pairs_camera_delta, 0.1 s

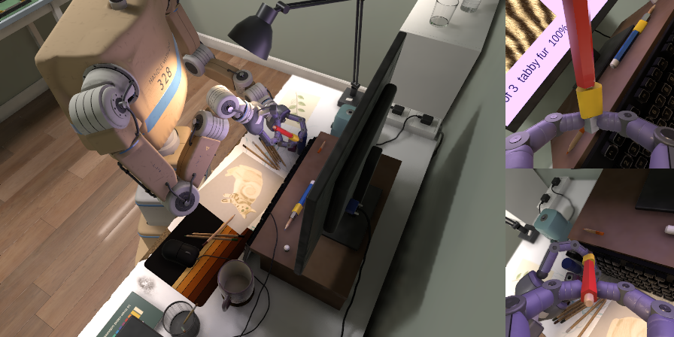R 81 -113 1055, 67 23 71, -8 97 -25, 8, tips 0 -13 129, 0 12 130. L 151 -88 1122, 60 70 -39, -59 71 38, 9, tips 0 14 130, 0 -12 131. Base. Camera 1020, -3 -61 -79

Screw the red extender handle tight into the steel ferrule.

R: position x=+1 y=+0 z=+0 rotation rx=+11.8 ry=+4.0 rz=+12.2 grip=-8 thumb thumb_x=+0 thumb_y=+11 thumb_z=-6 index index_x=+0 index_y=-19 index_z=-12 | L: position x=+0 y=+0 z=+0 rotation rx=+0.1 ry=+0.2 rz=-0.1 grip=-9 thumb thumb_x=+0 thumb_y=-21 thumb_z=-15 index index_x=+0 index_y=+34 index_z=-35 | base forward=+0 left=+0 turn_left=+0.0
